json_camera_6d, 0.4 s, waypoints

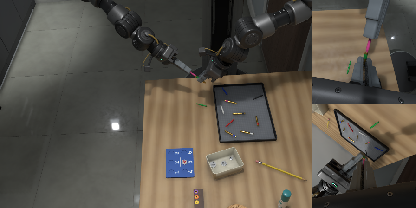R 122 -132 1365, 82 55 18, -20 -1 98, 4. L 178 -101 1369, -45 41 80, 37 -73 58, 6. Camera 1106, -10 -65 -75
{"right": {"position": [0.122, -0.132, 1.365], "rotation": [-0.539, 0.836, -0.100, -0.202, -0.013, 0.979], "gripper": 0.004}, "left": {"position": [0.178, -0.101, 1.369], "rotation": [-0.816, -0.551, -0.175, 0.369, -0.729, 0.576], "gripper": 0.006}}

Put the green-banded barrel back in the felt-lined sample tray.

{"right": {"position": [0.120, -0.134, 1.364], "rotation": [-0.542, 0.835, -0.098, -0.202, -0.015, 0.979], "gripper": 0.000}, "left": {"position": [0.178, -0.101, 1.369], "rotation": [-0.816, -0.551, -0.175, 0.368, -0.729, 0.576], "gripper": 0.000}}
